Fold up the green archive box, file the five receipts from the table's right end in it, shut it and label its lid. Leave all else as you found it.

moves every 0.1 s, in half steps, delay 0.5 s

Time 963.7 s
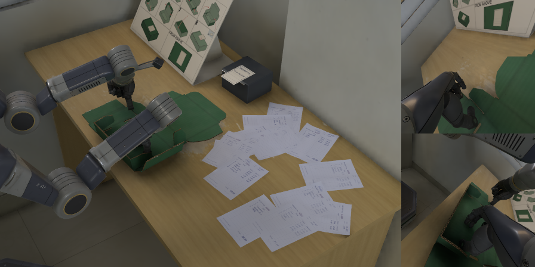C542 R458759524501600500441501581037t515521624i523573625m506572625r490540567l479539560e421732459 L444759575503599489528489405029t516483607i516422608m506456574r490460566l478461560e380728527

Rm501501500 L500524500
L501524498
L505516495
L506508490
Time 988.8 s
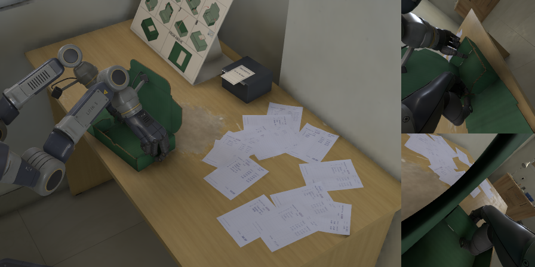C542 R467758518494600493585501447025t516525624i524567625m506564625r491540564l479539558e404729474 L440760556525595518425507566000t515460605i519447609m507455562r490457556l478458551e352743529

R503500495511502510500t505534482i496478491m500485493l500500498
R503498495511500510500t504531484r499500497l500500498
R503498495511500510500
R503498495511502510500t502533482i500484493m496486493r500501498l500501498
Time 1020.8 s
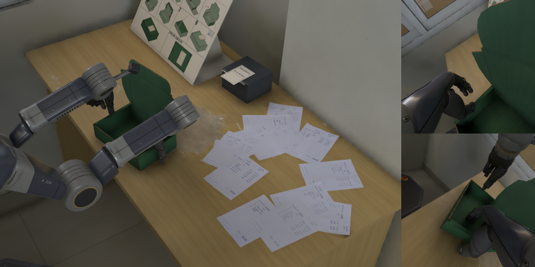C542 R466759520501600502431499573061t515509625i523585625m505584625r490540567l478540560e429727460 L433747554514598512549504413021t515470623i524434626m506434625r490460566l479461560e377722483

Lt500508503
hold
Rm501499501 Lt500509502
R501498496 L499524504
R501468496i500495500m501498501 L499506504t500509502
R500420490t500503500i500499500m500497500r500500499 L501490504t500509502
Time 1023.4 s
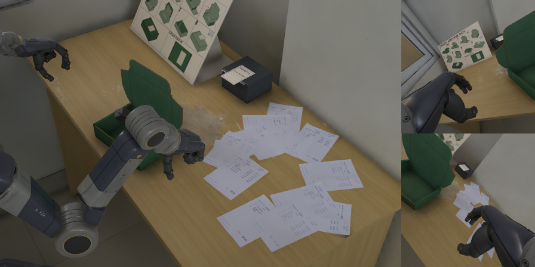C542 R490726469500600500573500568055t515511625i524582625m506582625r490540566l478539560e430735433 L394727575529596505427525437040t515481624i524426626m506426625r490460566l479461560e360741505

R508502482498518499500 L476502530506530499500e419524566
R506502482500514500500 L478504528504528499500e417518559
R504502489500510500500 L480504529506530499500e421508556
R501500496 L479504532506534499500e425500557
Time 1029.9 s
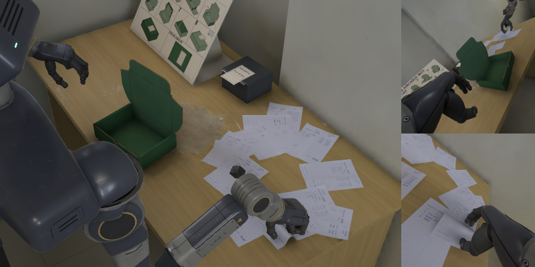C542 R549760453500600500588500547031t516528622i523574624m506573624r490540562l479540556e470747403 L409729563531595501405531496040t515481624i524426626m506426625r490460566l479461560e375737508

Rt500494502i500501501m500502501r500501504l500500502
Rt500491502i500503501m500504501r500499504l500500505
hold
Rt499491500i500503500m500503500r500500502l500500503
Rt499492500m500502500r500500502
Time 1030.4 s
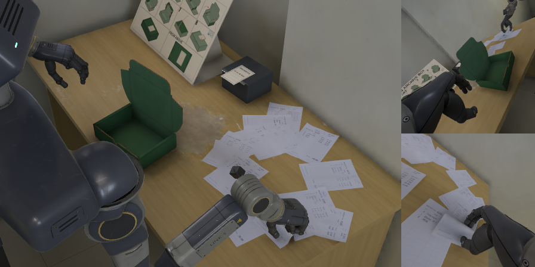C542 R549760453501600500588499547029t515528623i523572625m506571625r490540559l479540554e470747403 L409729563531595501405531496040t515481624i524426626m506426625r490460566l479461560e375737508

Rt499492500
Rt500498500r500501502
Rt501506500i500498500m500498500r500501500
Rt501513499i500495500m500495499r500501498l500500498
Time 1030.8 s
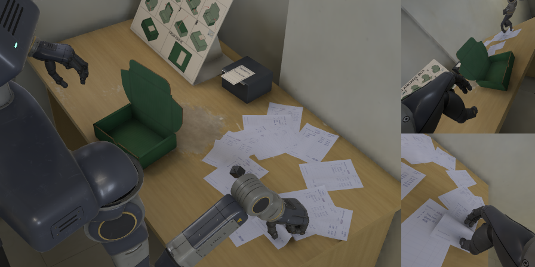C542 R549759453500600500588500547037t515523624i523574625m506574625r490539564l479539559e470747403 L409729563531595501405531496040t515481624i524426626m506426625r490460566l479461560e375737508

Rt501517497i500493499m500493498r500500497l501500497
Ri500494499r500500497
Rt501510498i499493499m500495499r500500497l501501498
Rm500496500r499500497l500500498
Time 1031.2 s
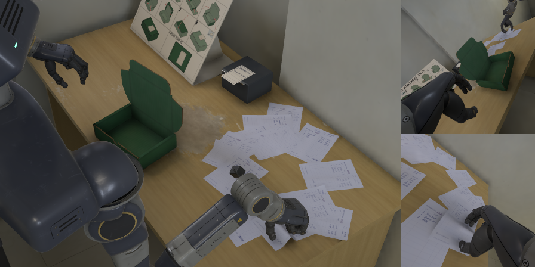C542 R549760453500600500588500547042t515518624i523575625m506575625r491540566l479539559e470747403 L409729563531595501405531496040t515481624i524426626m506426625r490460566l479461560e375737508

Ri500496500l500500498
Rt500503500i500496500m500496500r500500497l500500498
Rt500504500i500496500m500496500l500501498
Ri500496500r500501497l500501498
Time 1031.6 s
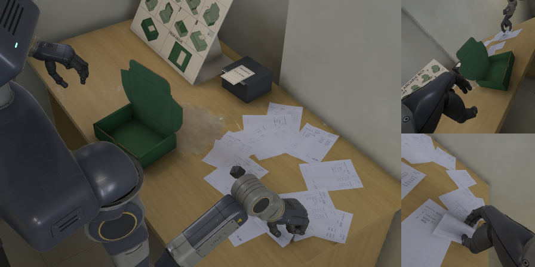C542 R549760453501600500588499547019t516535621i523568624m506568623r491540562l479540556e470747403 L409729563531595501405531496040t515481624i524426626m506426625r490460566l479461560e375737508

R500502498t500504499i500496499m500497499l500501498
Rt500504499i500496500m500497500l500501498
Rm500497500r500501499
Ri500498500m500497500
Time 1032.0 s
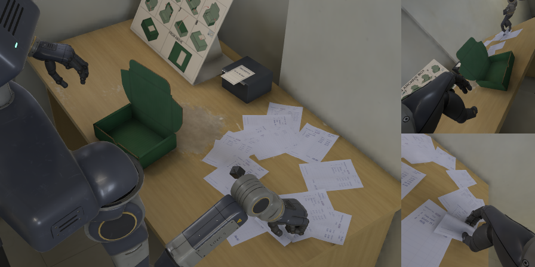C542 R549760453501600500588499547009t516539621i523563624m506563623r490540559l479540554e469747403 L409729563531595501405531496040t515481624i524426626m506426625r490460566l479461560e375737508

Rt500503500i500497500m500497500r500502499
R499500496
Rt500503499m500498499
Rt500505499i500496499m500497499
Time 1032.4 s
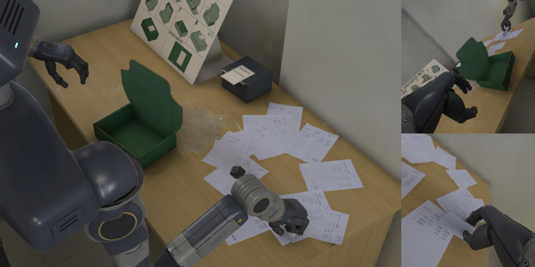C542 R549760453500600500588500547001t516543621i523559624m506559623r490541557l478542551e470747403 L409729563531595501405531496040t515481624i524426626m506426625r490460566l479461560e375737508

Rm500496499
hold
R500498498t500506498i499496499
R500494498i499495499m499496499
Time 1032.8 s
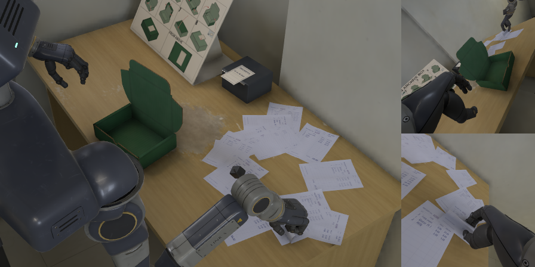C542 R549760453500600500588500547000t516543621i523557624m506557623r490543556l478542551e470747403 L409729563531595501405531496040t515481624i524426626m506426625r490460566l479461560e375737508

R500488500
R500480500
R498460499t500507497i499495498m500496498
R498438499
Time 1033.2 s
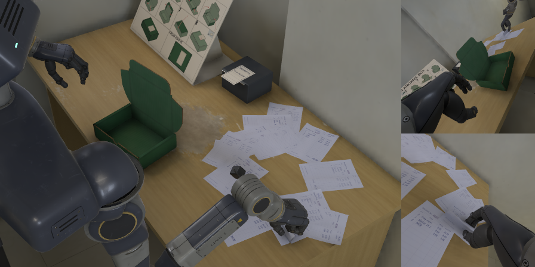C542 R549760452500600500588500547000t516543622i523557624m506556624r490543556l478542551e470747403 L409729563531595501405531496040t515481624i524426626m506426625r490460566l479461560e375737508

R500416498
R501406498
R500418498
R500440498
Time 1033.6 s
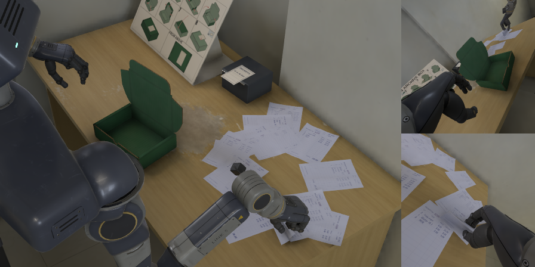C542 R549755453500600500588500547000t516543622i523557625m506555624r490543556l478542551e472746404 L409729563531595501405531496040t515481624i524426626m506426625r490460566l479461560e375737508

R500466498
hold
hold
hold
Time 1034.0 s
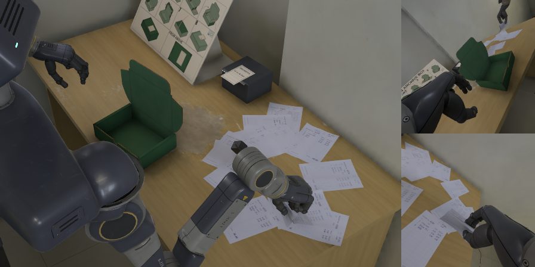C542 R549736453500600500588500547000t516543622i523557625m506555624r490543556l478542551e484742410 L409729563531595501405531496040t515481624i524426626m506426625r490460566l479461560e375737508

hold
hold
R500500498
hold
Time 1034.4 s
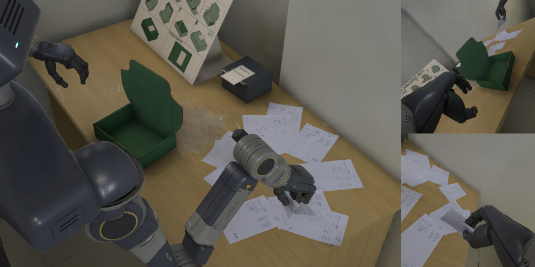C542 R549732453500600500588500547000t516543622i523557625m506555624r490543556l478542551e488741411 L409729563531595501405531496040t515481624i524426626m506426625r490460566l479461560e375737508

R500500498
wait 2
R488482509500490498500
R471462523501476496500
R450444539501462494500
R430438551498454492500
R417448557498450492500
R407462559498448492500
R403480558498448492500
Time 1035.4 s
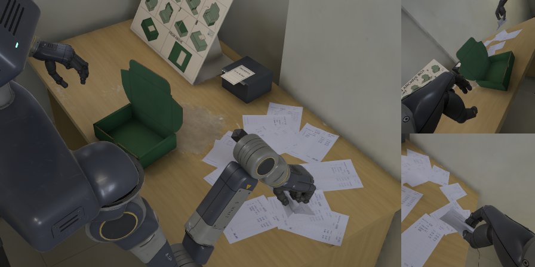C542 R546728455502600500584499554000t516543622i523557625m506555624r490543556l478542551e489740412 L409729563531595501405531496040t515481624i524426626m506426625r490460566l479461560e375737508

R401492558498448492500
R398498557498448492500
R398500557498448492500
R398500557498450492500e492496520
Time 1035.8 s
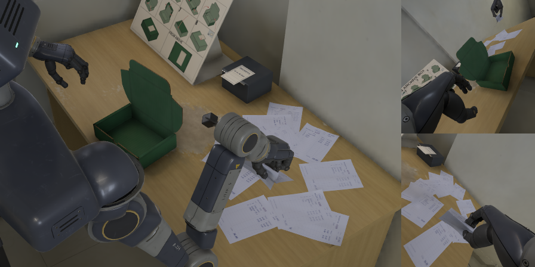C542 R531718466508600500562495578000t516543622i523557625m506555624r490543556l478542551e494736419 L409729563531595501405531496040t515481624i524426626m506426625r490460566l479461560e375737508

R401500558500450492500
R403500560501448494500
R404502564499448494500
R412504570498448492500
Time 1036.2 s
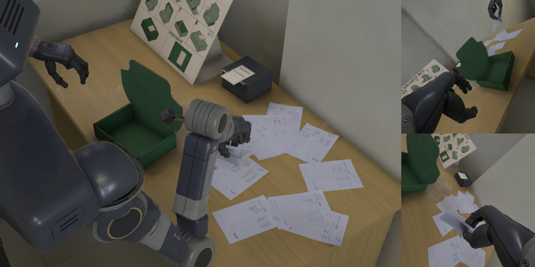C542 R506716481515599503521494598000t516543622i523557625m506555624r490543556l478542551e491736424 L409729563531595501405531496040t515481624i524426626m506426625r490460566l479461560e375737508

R420508579500448492500
R430510586501450494500
R438514593501450494500
R445518597500450492500
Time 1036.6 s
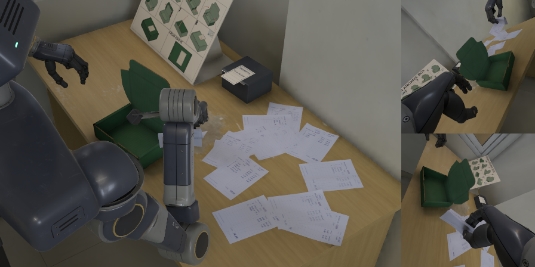C542 R487716493519598507487495599000t517543622i523557625m506555624r490543556l478542551e489734430 L409729563531595501405531496040t515481624i524426626m506426625r490460566l479461560e375737508

R449526596501456494500
R460552581501474498500
R473584560502490500500
R491612533
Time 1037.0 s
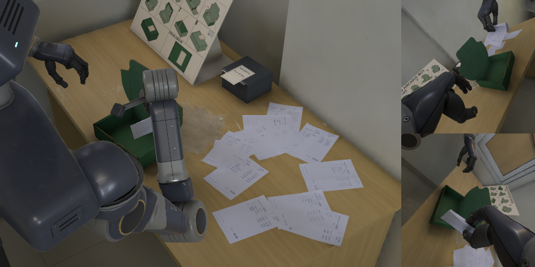C542 R470718512521597513450499586000t517543622i523557625m506555623r490543556l478542551e489728441 L409729563531595501405531496040t515481624i524426626m506426625r490460566l479461560e375737508

R505622513
R509608504
R506582499
R503556497
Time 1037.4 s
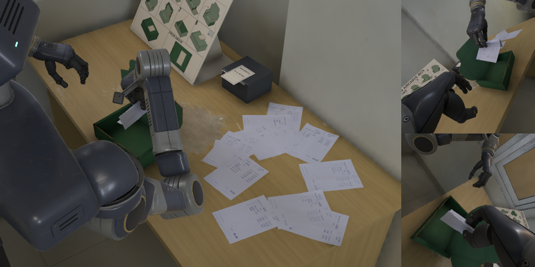C542 R459728531521596517429503570000t517543622i523557625m506555623r490543556l478542551e485724447 L409729563531595501405531496040t515481624i524426626m506426625r490460566l479461560e375737508

R501538498t500507498m500497499
R501522498t500503499i500497499m500499499r500499502l500499501
R501512498t499494502i500502501m500504501r500499504l500499503
R501508496t499487502i501507501m500509501r500498508l501497506
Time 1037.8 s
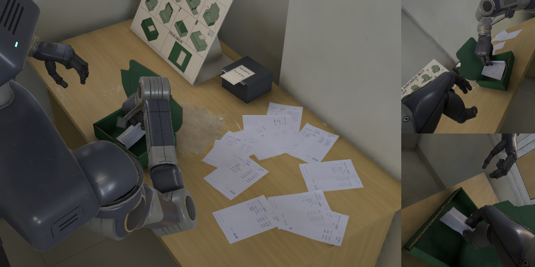C542 R459754535521596518428502570000t517543622i523557625m506555623r490543556l478542551e482731439 L409729563531595501405531496040t515481624i524426626m506426625r490460566l479461560e375737508

Rt499486502i501509501m500509501l501498507
Ri501511501m500506501
Ri501511502r500500502
Ri501512503r500500502
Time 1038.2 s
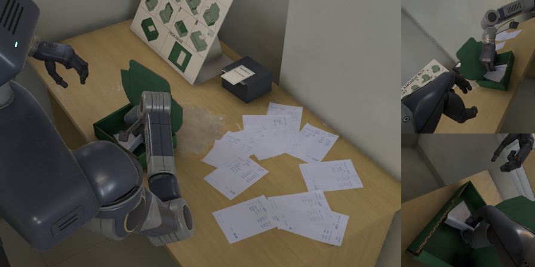C542 R460758535521596519429501570000t516543622i523556624m506556624r490542557l478541551e482733438 L409729563531595501405531496040t515481624i524426626m506426625r490460566l479461560e375737508

Rt500495501i502515503m500503500l500500501
Rt500494501i502516503
Ri502517503
Rt500496500i502516503
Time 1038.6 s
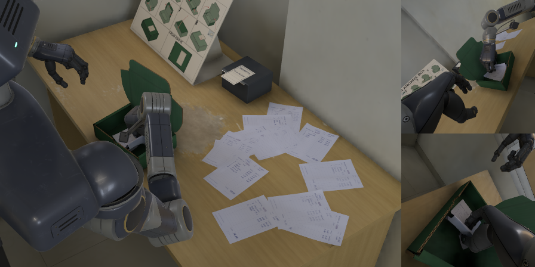C542 R460759535520596519429501570016t515530624i523558623m506565625r490541564l479539559e482733437 L409729563531595501405531496040t515481624i524426626m506426625r490460566l479461560e375737508

R500508498t500497500i502518502m500503500
Rt500498500i502518502
Ri502516502
Rt501500500i502513501
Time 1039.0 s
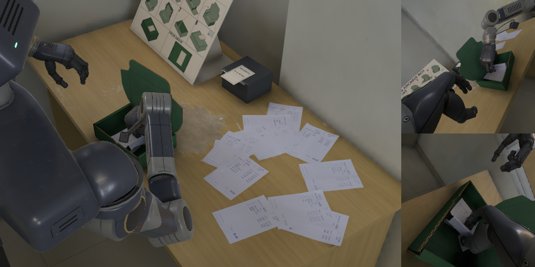C542 R460758535520596519429501570026t515525625i523564624m506567625r490541566l479539560e482733437 L409729563531595501405531497040t515481624i524426626m506426625r490460566l479461560e375737508

Rt500497500i502514501m500503500
hold
Ri501509500
Rt500499500i501506500
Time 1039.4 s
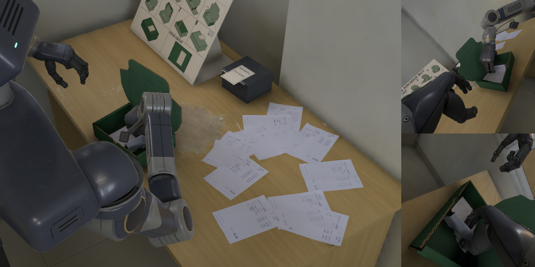C542 R460758535520596519429501570033t515523625i523572625m506570625r490541566l479539560e482733437 L409729563531595501405531496040t515481624i524426626m506426625r490460566l479461560e375737508

Rt500497500i501506500m500503500
Ri501504500
Rt500494500i501506500m500506500
hold
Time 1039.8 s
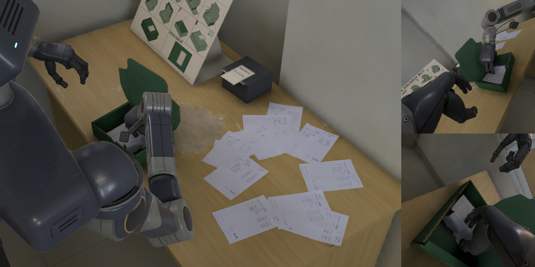C542 R460758535520596520429500570041t515521625i524580626m506573625r490541566l479539560e482733437 L409729563531595501405531496040t515481624i524426626m506426625r490460566l479461560e375737508

Ri502504500
hold
Rt500496500i502506499m500503500
R501506496
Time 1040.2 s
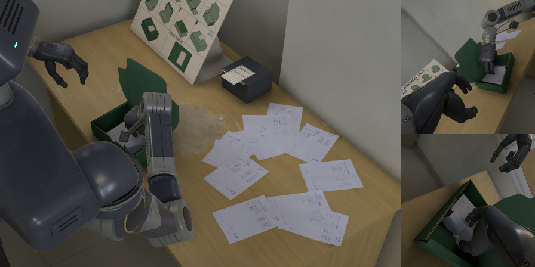C542 R459758535520596520429500570046t515519625i524583626m506576625r490541566l479539560e482733437 L409729563531595501405531496040t515481624i524426626m506426625r490460566l479461560e375737508

R501498496i501505500
R499486496
R500472498
R499446496i499496500
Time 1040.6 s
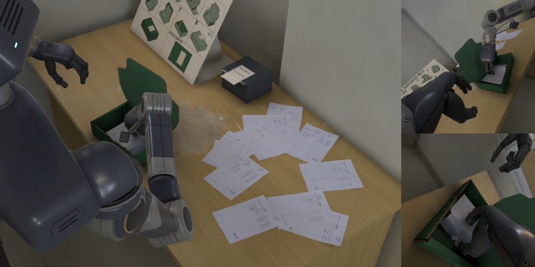C542 R460758535520596520429500570051t515515625i524583625m506580625r490541566l479539560e482733437 L409729563531595501405531496040t515481624i524426626m506426625r490460566l479461560e375737508

R497420488i499495500
R501398463i499495500
R511392434500504500500
R527422415501524504500
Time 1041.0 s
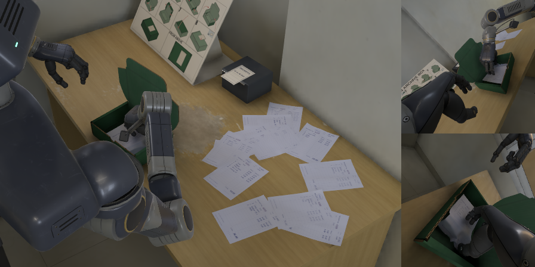C542 R460756535520596518429502570058t515512625i525588625m506582625r490541566l479539560e482732438 L409729563531595501405531496040t515481624i524426626m506426625r490460566l479461560e375737508

R543460412500544508500
R555484411500552510500
R562492413500554510500
R567498418498556511500
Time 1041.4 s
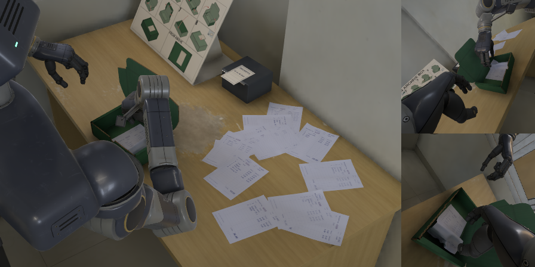C542 R460738529521596519429502570056t515511625i524583625m506582625r490541566l479539560e485729441 L409729563531595501405531496040t515481624i524426626m506426625r490460566l479461560e375737508

R573500425498556511500
R580500432500556510500
R586502439500556508500
R590502446500556508500
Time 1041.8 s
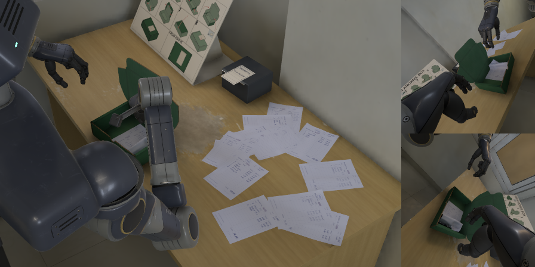C542 R470729510520597514454497589056t515511625i524583625m506582625r490541566l479539560e484737429 L409729563531595501405531496040t515481624i524426626m506426625r490460566l479461560e375737508

R593502449500556510500
R595506449500556510500
R592510447500556508500
R588518446502556508500
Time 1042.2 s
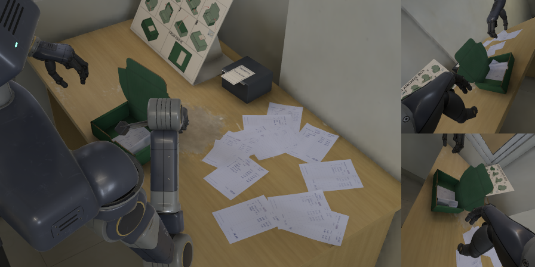C542 R486729495516598507495494600056t515511625i524583625m506582625r490541566l479539560e481741419 L409729563531595501405531496040t515481624i524426626m506426625r490460566l479461560e375737508

R585526443502554508500
R580534440500554508500
R572538440500552508500
R554534450501544506500
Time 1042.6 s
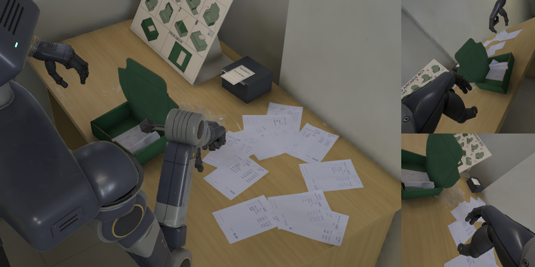C542 R506730484510599502538495592056t515511625i524583625m506582625r490541566l479539560e480743415 L409729563531595501405531496040t515481624i524426626m506426625r490460566l479461560e375737508

R536526463501532504500
R518514481500516502500
R506504492
hold
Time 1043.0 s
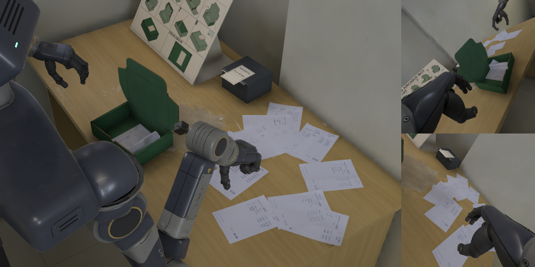C542 R525737471503600500572498569056t515511625i524583625m506582625r490541566l479539560e477744410 L409729563531595501405531496040t515481624i524426626m506426625r490460566l479461560e375737508

hold
hold
hold
R492520502500506500500
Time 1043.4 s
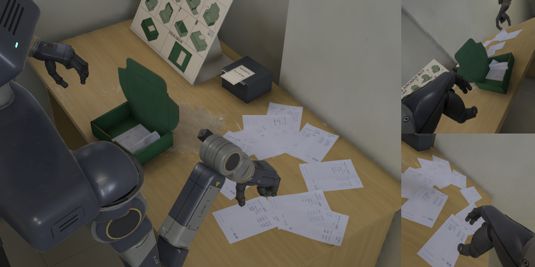C542 R531741465500600500585500553056t515511625i524583625m506582625r490541566l479539560e475745409 L409729563531595501405531496040t515481624i524426626m506426625r490460566l479461560e375737508

R486544503500514500500
R486570503500518500500
R488582503500520500500
R492562500
R496532499502504500500
R500516498
